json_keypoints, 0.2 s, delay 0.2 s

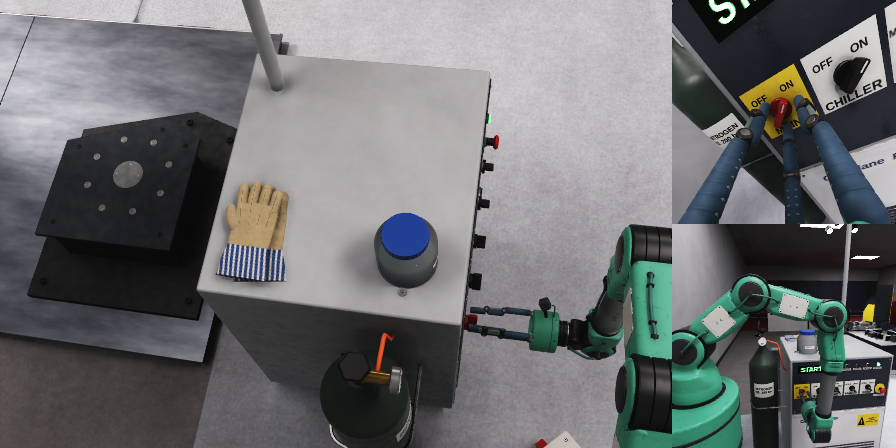R 579 -127 786, 70 71 0, 69 -68 22, 44. Camera 179 316 2698, 39 -15 -91, -57 -81 -11
{"arm": {"points": [494.3, -212.1, 786.3, 556.4, -104.8, 779.0, 600.9, -148.6, 793.3]}}

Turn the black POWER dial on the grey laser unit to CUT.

{"arm": {"points": [492.9, -213.2, 786.3, 555.0, -105.9, 779.3, 599.4, -149.8, 793.3]}}
